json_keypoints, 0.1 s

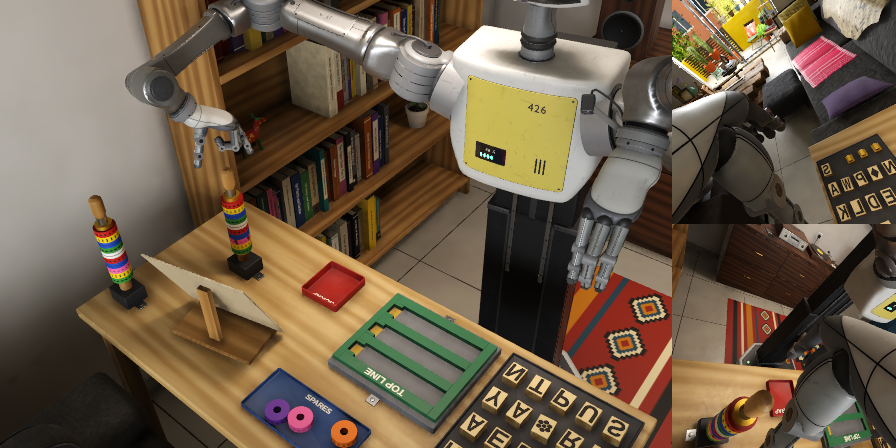R 365 -595 1154, 0 0 -100, -79 61 0, 73, tips 9 -10 133, 17 111 134, 7 47 80, -11 44 71. L 500 247 1339, 0 0 -100, -100 0 0, 104, tips 9 10 133, 25 -112 135, 6 -113 135, -11 -113 131. Base. Camera 1267 375 1990, -62 -46 -63, -55 83 -7
{"right": {"points": [365.4, -595.2, 1273.7, 401.8, -623.4, 1153.6, 328.7, -566.7, 1153.8], "thumb": [8.8, -9.5, 133.2], "index": [16.6, 111.4, 134.4], "middle": [6.6, 47.0, 80.3], "ring": [-10.8, 43.8, 71.2]}, "left": {"points": [500.0, 246.9, 1459.0, 437.9, 247.1, 1339.1, 561.6, 247.1, 1338.8], "thumb": [8.8, 9.9, 133.1], "index": [24.9, -112.5, 134.8], "middle": [6.5, -112.6, 135.3], "ring": [-11.4, -113.2, 131.3]}, "base": [0.0, 0.0, 0.000]}

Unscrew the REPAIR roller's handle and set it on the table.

{"right": {"points": [365.1, -597.2, 1252.5, 391.6, -625.9, 1132.4, 338.2, -568.1, 1132.6], "thumb": [10.8, -0.5, 134.2], "index": [16.6, 98.4, 135.4], "middle": [6.2, 46.6, 80.4], "ring": [-10.8, 43.8, 71.1]}, "left": {"points": [500.0, 246.4, 1459.0, 437.8, 246.7, 1339.2, 561.5, 246.7, 1338.9]}, "base": [-0.1, 0.0, 0.000]}
